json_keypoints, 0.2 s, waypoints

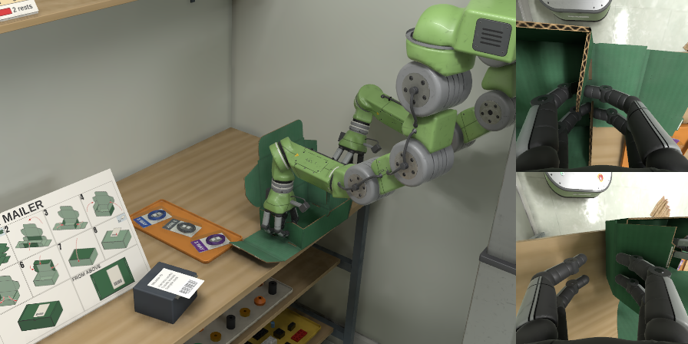R 482 -178 90, 2 42 -91, 4 90 42, 42, tips 19 -29 147, 18 28 147, -18 28 147, -18 -29 147. L 502 118 20, 0 7 -100, 2 100 7, 0, tips 19 -18 130, 18 -33 147, -18 -22 147, -18 -7 133. Base. Camera -438 1439 1091, 54 -70 -47, -78 -62 3
{"right": {"points": [478.6, -229.2, 199.1, 480.2, -206.2, 77.4, 483.0, -150.5, 103.5], "thumb": [18.9, -29.2, 146.5], "index": [18.4, 28.3, 146.8], "middle": [-18.4, 28.3, 146.6], "ring": [-18.4, -29.0, 146.7]}, "left": {"points": [502.0, 109.3, 140.1, 502.0, 127.9, 21.2, 501.7, 108.0, 19.7], "thumb": [18.9, -17.6, 130.2], "index": [18.4, -32.9, 147.1], "middle": [-18.4, -21.9, 146.8], "ring": [-18.4, -7.3, 133.0]}, "base": [0.0, 0.0, 0.000]}

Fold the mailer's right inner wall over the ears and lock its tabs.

{"right": {"points": [482.0, -192.1, 194.1, 483.4, -164.0, 73.4, 486.1, -109.0, 102.2], "index": [18.4, 28.3, 146.0], "middle": [-18.4, 28.3, 146.3], "ring": [-18.4, -28.5, 146.4]}, "left": {"points": [499.4, 107.0, 130.5, 499.5, 129.0, 12.1, 499.4, 109.1, 10.1], "thumb": [19.1, -29.4, 115.5], "index": [18.4, -18.3, 146.7], "middle": [-18.4, -5.0, 141.4], "ring": [-18.4, -18.5, 123.9]}, "base": [0.0, -0.1, 0.000]}
